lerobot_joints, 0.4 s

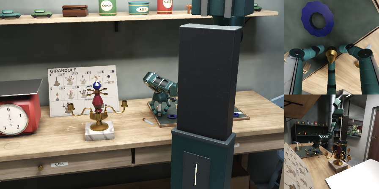R joints -74 29 66 -41 -101 -77, 280 424 32, 6 8 -99, -83 55 -1, 40, tips 0 -28 153, 24 14 152, -25 14 152. Torso joints 775. Base. Camera -1200 -399 761, 79 51 -34, 53 -85 -1
{"j1.pos": -74.0, "j2.pos": 29.5, "j3.pos": 66.3, "j4.pos": -40.8, "j5.pos": -101.4, "j6.pos": -76.7, "grip.pos": 27, "thumb_x.pos": 0.0, "thumb_y.pos": -28.4, "thumb_z.pos": 152.7, "index_x.pos": 24.2, "index_y.pos": 14.0, "index_z.pos": 151.9, "middle_x.pos": -24.7, "middle_y.pos": 14.3, "middle_z.pos": 152.3, "t1.pos": 775.4, "forward.pos": 0.0, "left.pos": 0.0, "turn_left.pos": 0.0}

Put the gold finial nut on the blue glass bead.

{"j1.pos": -74.0, "j2.pos": 29.4, "j3.pos": 66.3, "j4.pos": -40.8, "j5.pos": -101.3, "j6.pos": -76.6, "grip.pos": 21, "thumb_x.pos": 0.0, "thumb_y.pos": -22.5, "thumb_z.pos": 152.7, "index_x.pos": 20.7, "index_y.pos": 12.0, "index_z.pos": 152.6, "middle_x.pos": -20.7, "middle_y.pos": 12.3, "middle_z.pos": 152.3, "t1.pos": 775.4, "forward.pos": 0.0, "left.pos": 0.0, "turn_left.pos": 0.0}
